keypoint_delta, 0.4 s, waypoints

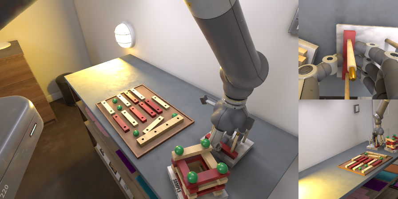R 218 483 378, 1 100 1, 79 -2 61, 17, tips 0 -22 176, 30 19 178, 0 19 178, -30 18 178. Base. Camera 531, -4 60 80, 100 6 0

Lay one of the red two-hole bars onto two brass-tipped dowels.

R498498500498501496510499504t500496500i500503500m500504500r500504500 B500500500
